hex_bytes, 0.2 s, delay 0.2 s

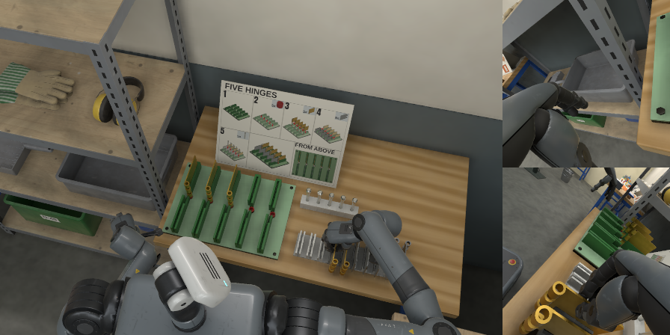R 204 1457 569, -1 100 0, -96 -1 26, 0, tips 17 40 123, 24 54 125, 6 55 125, -13 40 65. L -409 1481 626, 0 100 0, 48 0 -88, 96, tips 17 13 122, 29 -106 123, 6 -107 125, -18 -107 121. Base. Camera 1537, -3 86 50, 100 3 0

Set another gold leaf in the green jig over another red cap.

80181C75F800800800FFF8008008008008008008008008008008007F4800800800800800800000800800800800800800800800800800800800800800800
